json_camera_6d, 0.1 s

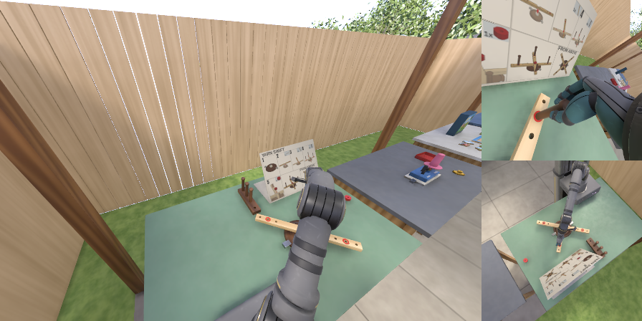R 348 166 835, 0 84 54, 56 -45 70, 13, tips 13 25 105, 18 51 105, 3 51 105. Base. Camera 727, 0 -84 -55
{"arm": {"position": [0.348, 0.166, 0.835], "rotation": [-0.827, -0.308, 0.470, 0.562, -0.447, 0.696], "gripper": 0.013, "thumb": [0.013, 0.025, 0.105], "index": [0.018, 0.051, 0.105], "middle": [0.003, 0.051, 0.105]}, "base": [0.000, 0.000, 0.000]}

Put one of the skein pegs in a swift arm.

{"arm": {"position": [0.348, 0.164, 0.834], "rotation": [-0.827, -0.307, 0.470, 0.562, -0.448, 0.696], "gripper": 0.017, "thumb": [0.013, 0.023, 0.105], "index": [0.018, 0.052, 0.105], "middle": [0.003, 0.054, 0.105]}, "base": [0.000, 0.000, 0.000]}
